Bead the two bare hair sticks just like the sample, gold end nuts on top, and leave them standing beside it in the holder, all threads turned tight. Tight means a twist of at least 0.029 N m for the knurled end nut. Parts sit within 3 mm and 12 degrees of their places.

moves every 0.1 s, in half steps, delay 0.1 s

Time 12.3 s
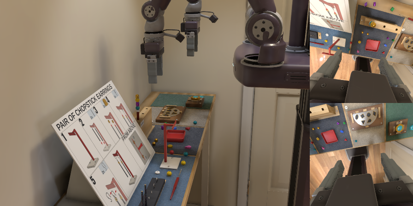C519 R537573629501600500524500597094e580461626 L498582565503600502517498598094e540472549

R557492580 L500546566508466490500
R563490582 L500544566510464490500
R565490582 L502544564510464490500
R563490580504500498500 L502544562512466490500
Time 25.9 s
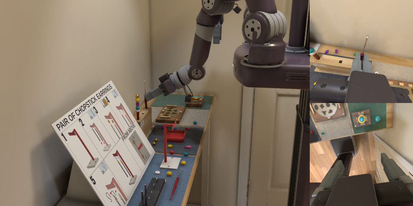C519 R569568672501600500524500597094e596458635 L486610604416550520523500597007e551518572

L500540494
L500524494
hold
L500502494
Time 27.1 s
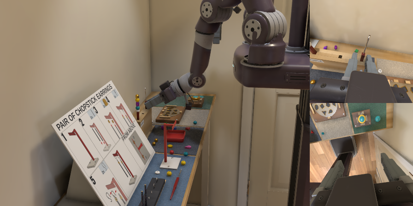C519 R569568672501600500524500597094e596458635 L487617603416550520524501597022e550524574

Re500500500 L530422491500496488500e522410487
L514404494499494480500
L502398492499492476500
L494396490497490474508
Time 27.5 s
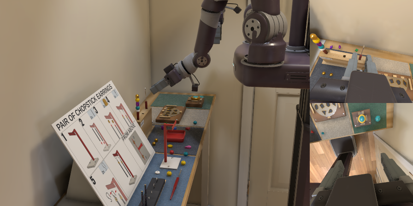C519 R569568672501600499524500597094e596458635 L493598601421559518521499598022e555505570

L475404483497490472500
L457416474497490470500
L435440462499490468500
L418468453499490470500
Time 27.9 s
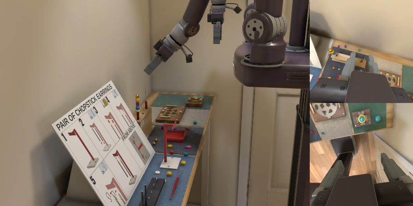C519 R569568672501600500524500597094e596458635 L487579597434574511514497599030e555484561

L414496449497490474500
L416518449497490474500
L428548455497490474500
L443574462497490474500
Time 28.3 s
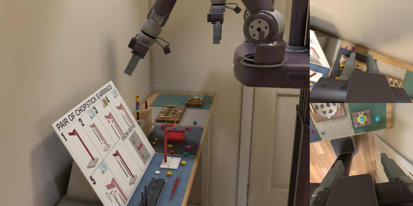C519 R569568672501600500524500597094e596458635 L469581586452587506506497600030e537477561

L463590473497490472500
L481600481497490472500
L494606488499492474500
L502604494499494478500
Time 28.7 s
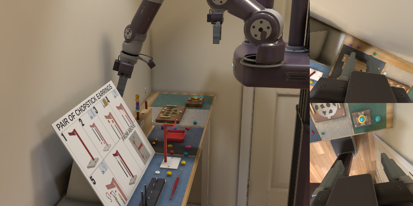C519 R569568672501600500524500597094e596458635 L462602581472596501498498600030e520491562

L506590496497494482500
L506570496498494486500
L504540498500498492500
hold
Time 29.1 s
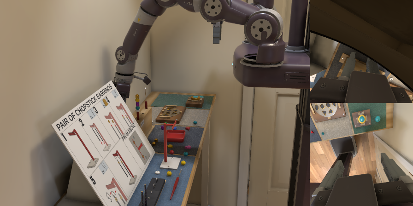C519 R569568672501600500524500597094e596458635 L463620580486599499493500600030e511509564

hold
hold
hold
hold
L500526500500498500491
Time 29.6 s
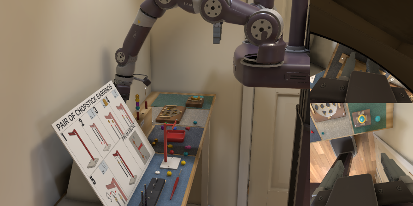C519 R569568672501600500524500597094e596458635 L463621580486599499494500600030e511511564

L500554500500496498500
L500572500502494496500
L500578500502494498500
L500566500500496500500
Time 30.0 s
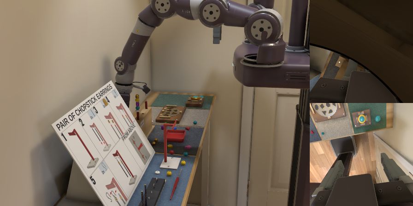C519 R569568672501600500524500597094e596458635 L462631581488599499491500600021e508520565

L502548500500498500500
L502532498
L502522498
L502514498
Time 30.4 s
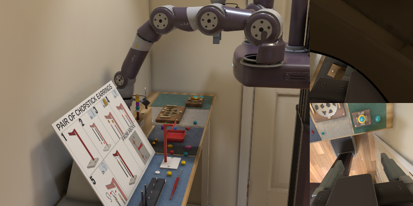C519 R569568672501600500524500597094e596458635 L462643581489599499489500599021e507531566

L502508498
hold
hold
hold
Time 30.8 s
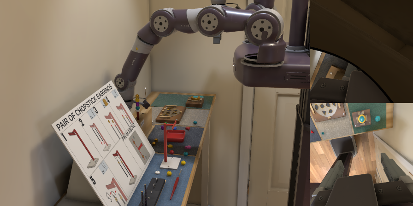C519 R569568672501600500524500597094e596458635 L462644581489599499489500599021e507533566

L502502500
L500500500500500500479
L500498500
hold
hold
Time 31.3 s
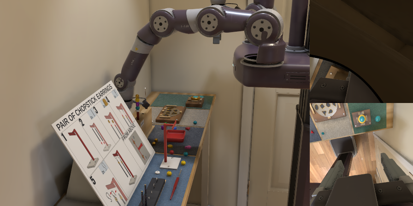C519 R569568672501600500524500597094e596458635 L462644581489599498489500599011e507533566

L504494500
L504476498
L502454498
L502446498
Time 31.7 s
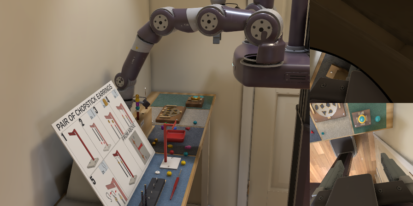C519 R569568672501600500524500597094e596458635 L462644581489599498489500599011e507531566

L504452498
L504472498
hold
L500498500
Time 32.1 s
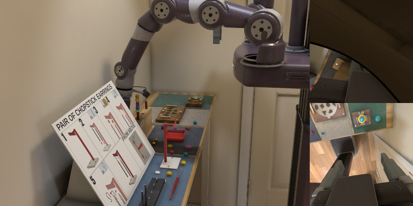C519 R569568672501600500524500597094e596458635 L462633581489599499489500599011e508522565

hold
L502492498
L504462496
L506432498502498500500
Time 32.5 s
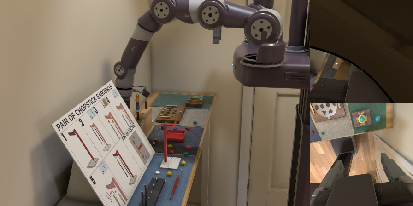C519 R569568672501600500524500597094e596458635 L462633581489599499489500599011e508522565

L516420507504492500500
L529424517506482498500
L543436526510474498500
L551452528514470500500
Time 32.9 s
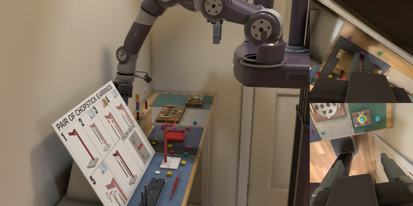C519 R569568672501600500524500597094e596458635 L466617583488599501482497598011e512507565

L551466522516470507500
L547476516519472515500
L544482510521476519500
L544484506521478519500
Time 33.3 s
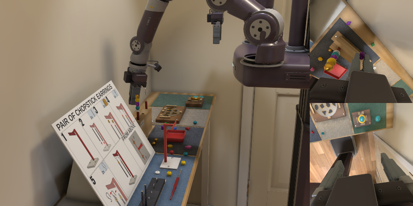C519 R569568672501600500524500597094e596458635 L476610588481598509462484591011e520495566

L544488504521476519500
L546494504525476517500
L548498504527480517500
L546500504527480515500
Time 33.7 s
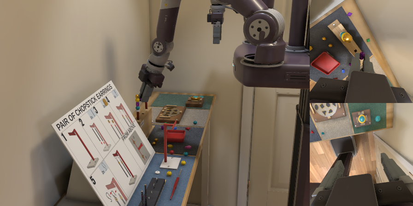C519 R569568672501600500524500597094e596458635 L485608589465591520451463579011e525490567

L544504504529480515500
Re500502500 L544506502530482513500e493530522
L544508504532486507500
L542508505534488501500
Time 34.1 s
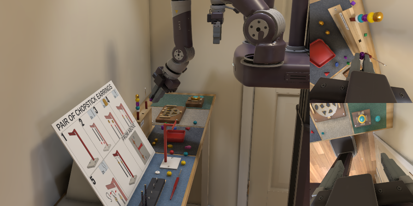C519 R569568672501600500524500597094e596458635 L495609591451581532445443561011e526493570

L542510505536490495500
L544512504536492489500
L544514506536494487500
L546514506535494485500
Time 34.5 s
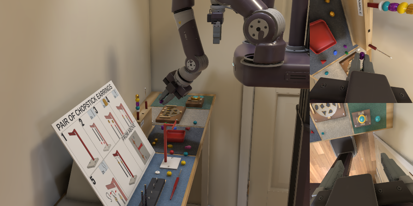C519 R569568672501600500524500597094e596458635 L504611592450573547438432540011e523502571

L544514504535494483500
L544514504533496483500
L544516504531498481500
L542516503531498477500
